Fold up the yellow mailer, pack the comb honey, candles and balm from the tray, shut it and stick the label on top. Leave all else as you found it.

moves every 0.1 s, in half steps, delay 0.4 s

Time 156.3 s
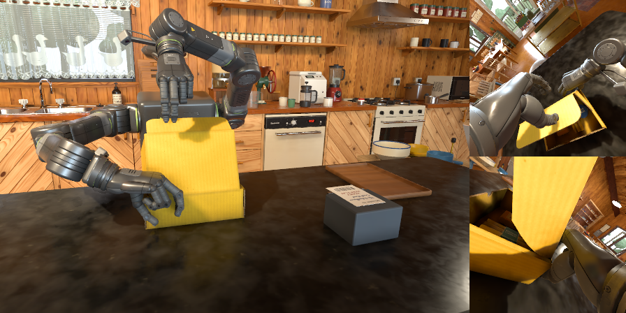C515 R463577410542591504590458509041t515519624i524575625m506574625r490540566l478539560e376549465 L462525432500600500473500596054t515487624i524419625m506418625r490459566l479461559e508499513

hold
R499496507e497494499 L496528525499500498500
R500496512 L489558545497500499500
L486570561495500498500
L488562560493500499500
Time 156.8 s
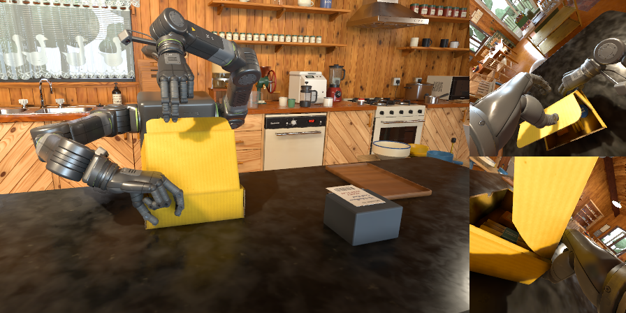C515 R462577410542591504590458509041t515519624i524575625m506574625r490540566l478539560e376549466 L463525432500600500473500596054t515487624i524419625m506418625r490459566l479461559e508499513

L487560555491500496500
L488564548488500495500t500501500e525500509
L489556534484502495500m500503500
L495532516478502494500t501499500
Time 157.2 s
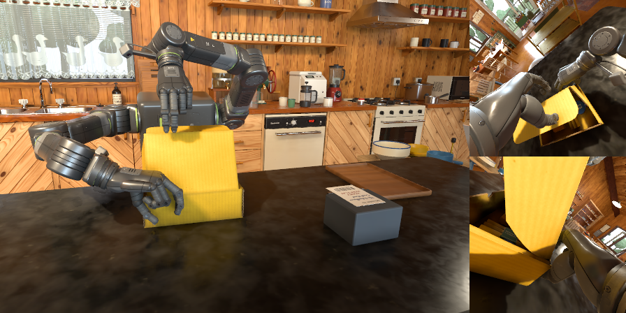C515 R462577411542591504590458509041t515519624i524575625m506574625r490540566l478539560e375548466 L461534438500600498473502596054t515487624i524419625m506418625r490459566l479461559e515499514

L499520507475500493500i500501500
L502518503475500493500t501497500
L503522498473500492500
L504526491473500492500t501496500
